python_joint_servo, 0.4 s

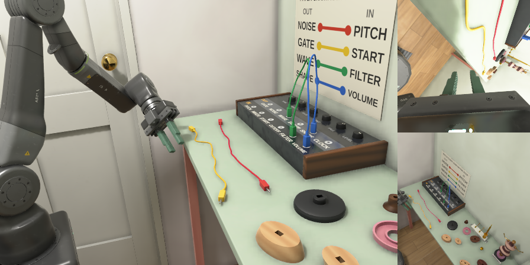R joints -26 32 105 -52 75 16, 489 -22 26, 10 -79 -60, 59 -44 68, 28. Torso joints 250. Base. Camera 199 -816 401, 39 84 -38, 89 -45 -8
arm.servo_j([-0.455, 0.554, 1.832, -0.903, 1.303, 0.277])
arm.gripper.move(0.028)
torso.move(0.250)
base.move(0.000, 0.000, 0.000)

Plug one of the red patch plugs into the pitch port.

arm.servo_j([-0.446, 0.556, 1.787, -0.846, 1.327, 0.276])
